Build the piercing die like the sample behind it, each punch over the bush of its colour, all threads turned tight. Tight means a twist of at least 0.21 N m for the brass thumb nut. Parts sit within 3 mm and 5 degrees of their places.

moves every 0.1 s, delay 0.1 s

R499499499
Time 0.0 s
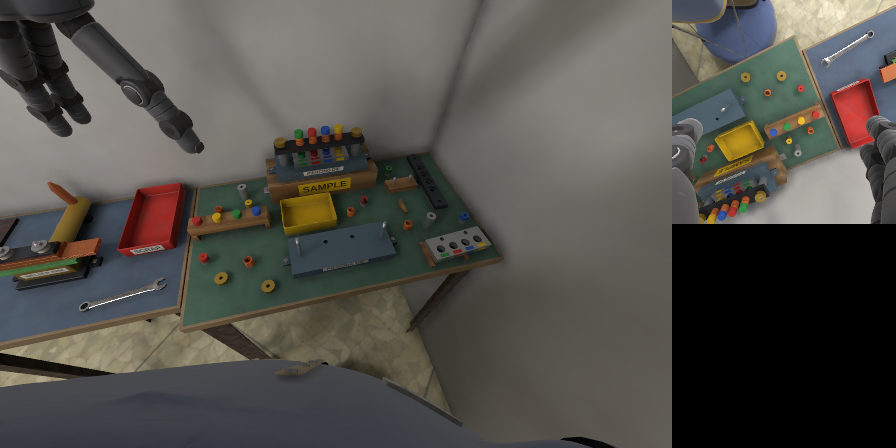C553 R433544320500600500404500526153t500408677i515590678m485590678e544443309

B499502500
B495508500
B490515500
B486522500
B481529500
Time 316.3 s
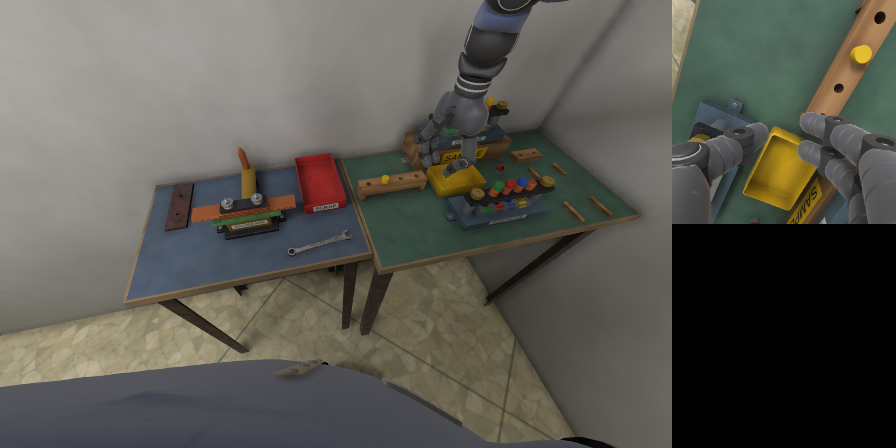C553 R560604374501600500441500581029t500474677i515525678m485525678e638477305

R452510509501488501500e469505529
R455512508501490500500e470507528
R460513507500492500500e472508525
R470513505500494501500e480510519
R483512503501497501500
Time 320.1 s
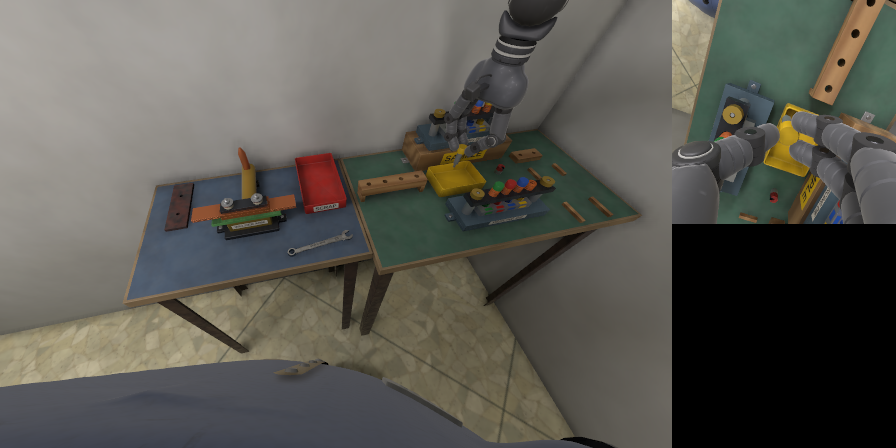C553 R576589372499600500450499587010t500484676i515517678m485517678e644472294

R547494491500513499500e525507473
R547494491500512499500e524508474
R548495492500512499500e522509474
R548498491500511499500e520510476
R546500491500510499500e520511477
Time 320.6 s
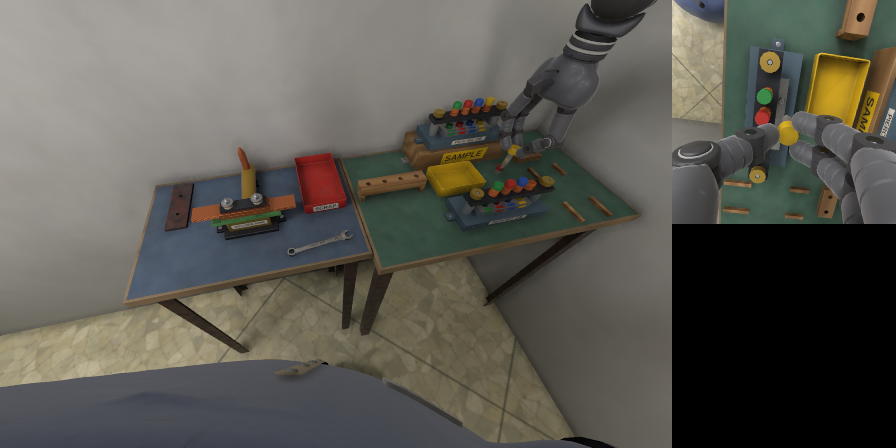C553 R603587368499600501472499596010t500484676i515517678m485516678e658475277

R542504492500508499500e518512481
R535509493499506499500e515513486
R522511496500504499500e510511493
R509511498500502499500
R501506499
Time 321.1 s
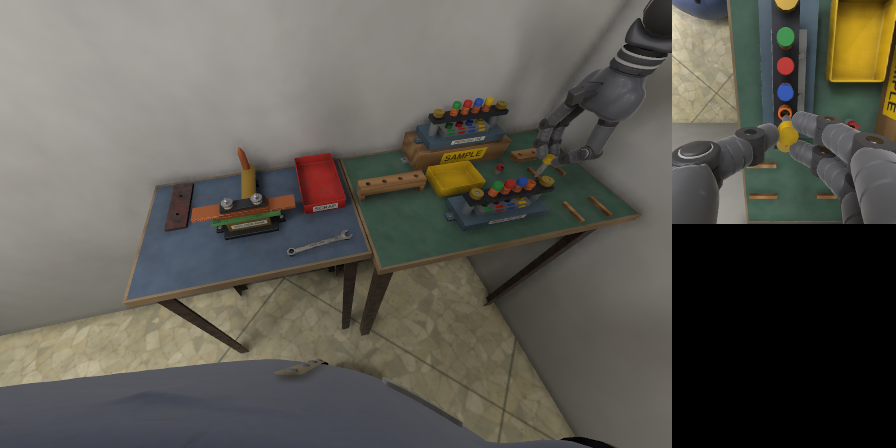C553 R622591365499600500484499599010t500484676i515517678m485516678e667481267

hold
hold
hold
R499500499501500500500
R499502498502500500500
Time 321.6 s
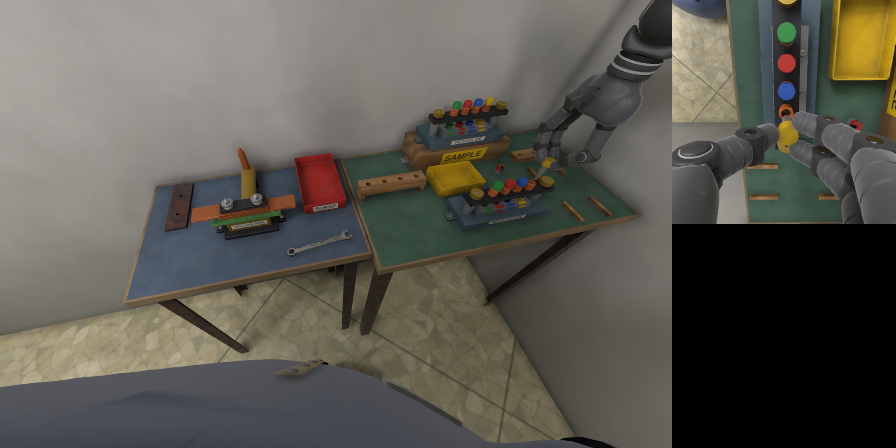C553 R622593365500600500485500599010t500484676i515517678m485516678e667482268

R498503498
R498502499501500500500
R498502500
R499504499
R499507499
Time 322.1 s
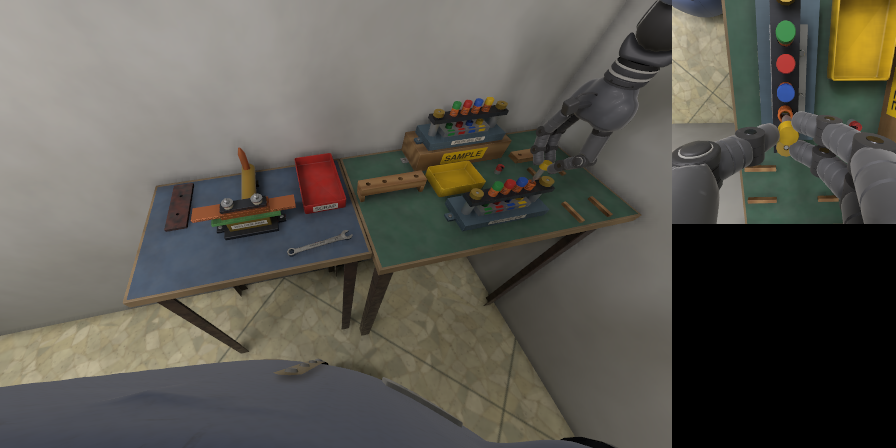C553 R622595365500600502485498599010t500484676i515517678m485516678e669484267

R499511499
R499517499e503509504
R499520499e503510505
R498515499e503509504
R499509499
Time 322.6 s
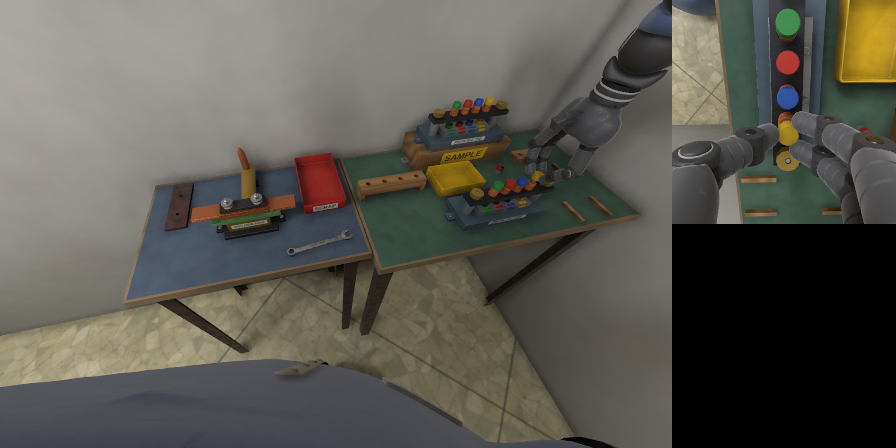C553 R622604364500600502485498599010t500484676i515517678m485516678e670487269

R499503499
hold
hold
hold
Rt500506498i500495498m500495498
Rt500502499i500498499m500498499
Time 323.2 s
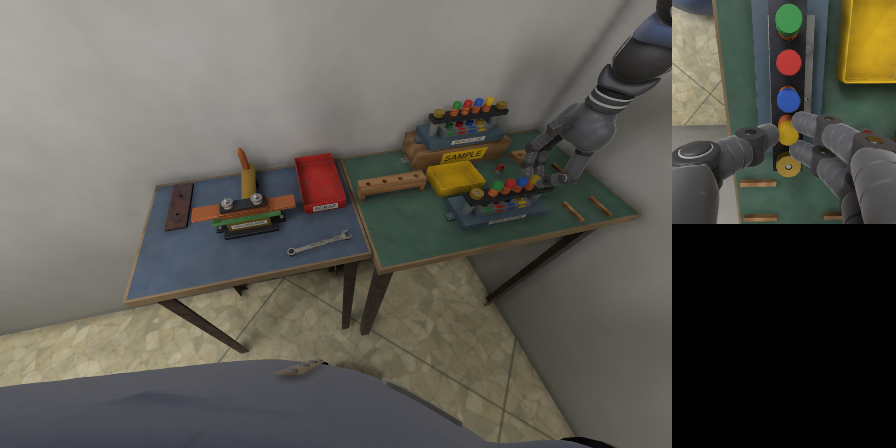C553 R622606364500600502485498599010t500484676i515517678m485516678e670489269

Rt500499500i500501500m500501500
Rt500498500i500502500m500502500
Rt500497500i500504500m500504500
Rt500496500i500504500m500504500
Rt500492500i500507500m500507500
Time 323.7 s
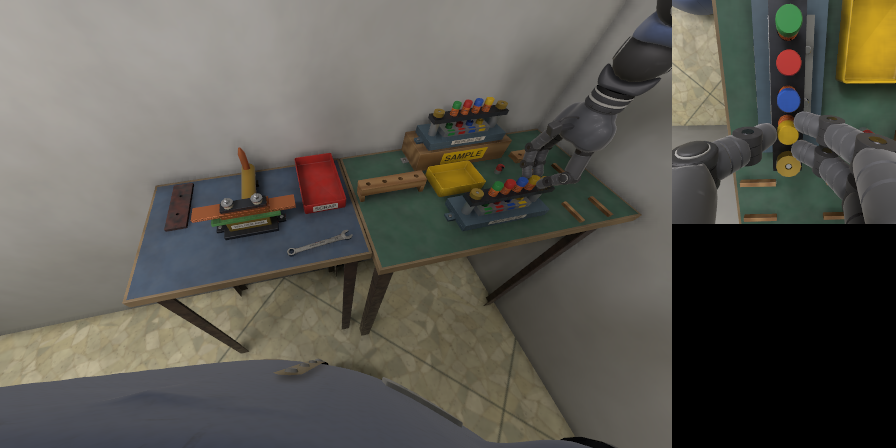C553 R622606364500600502485498599016t500481677i515520678m485519678e670489269

Ri500505500m500505500
hold
hold
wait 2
R499498500
R499493500
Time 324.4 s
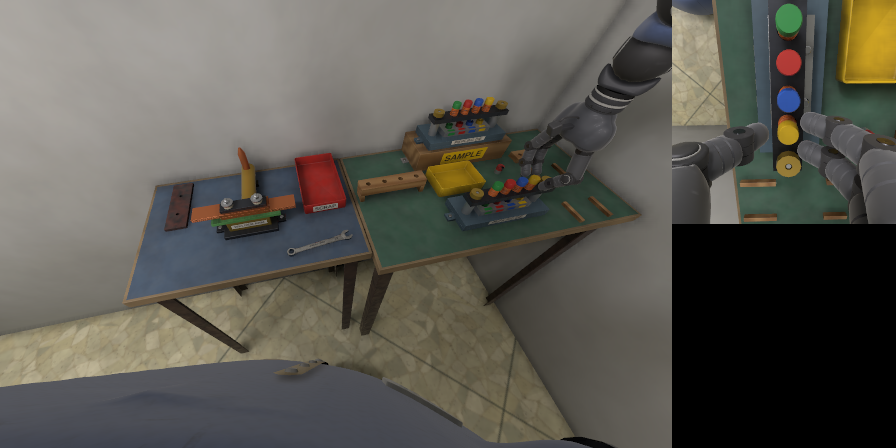C553 R622606364500600502485498599029t500474677i515525678m485525678e670489269

R497488499
R488485497500497500500
R478485495499493500500
R469490494499489499500e491490509
R464496493500486499500e489491511
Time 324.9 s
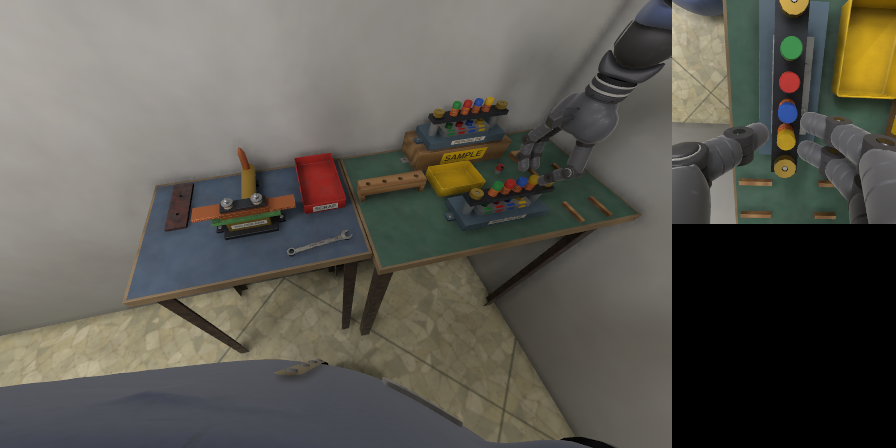C553 R615600363499600502477498597029t500474677i515525678m485525678e668486269

R464500492500484500500e490494512
R465501493499484501500e491496513
R465502493499484500500e491497515
R465504492500484500500e490498516
R466506493500487500500e490499516
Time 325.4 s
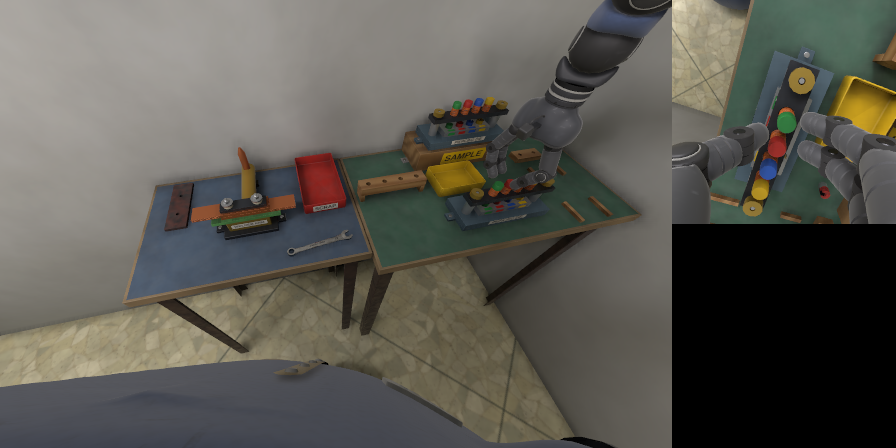C553 R596601359500600501449499586029t500474677i515525678m485525678e662481277

R469507493499489501500e491501515
R480508495499493501500
R490508497
R497504499
hold
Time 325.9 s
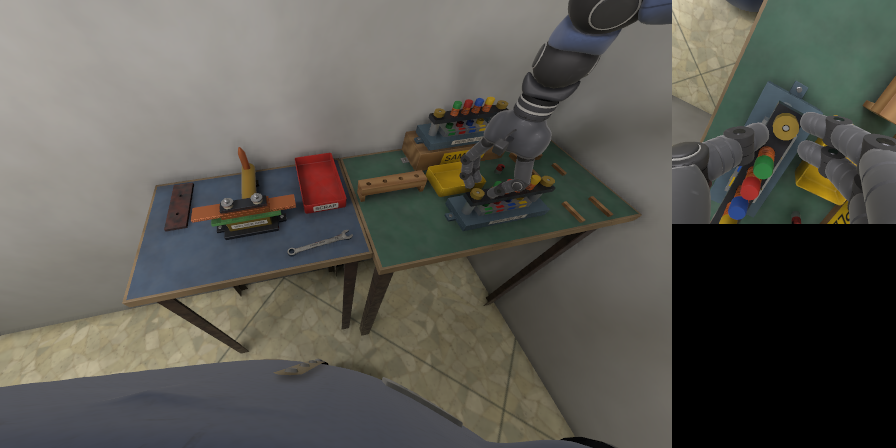C553 R585606357500600500438500578029t500474677i515525678m485525678e657480284

hold
hold
R499505500
R499511500
R499511500
